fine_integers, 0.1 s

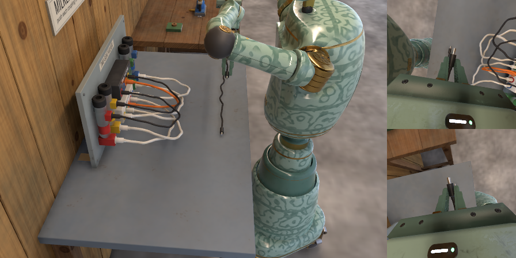R 325 -433 264, 1 -36 -93, -100 -2 0, 14. L 319 67 263, 0 36 -93, 100 0 0, 14. Base. Camera 354 1283 983, 5 -77 -64, -100 -8 1
32487,-43251,26417,20453,-19962,3817,1379,31946,6731,26308,-20217,-20182,-3769,1379,0,0,0

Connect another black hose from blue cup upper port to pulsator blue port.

32427,-43185,26474,20451,-19957,3841,0,31879,6819,26326,-20237,-20196,-3777,0,1497,-1194,-3
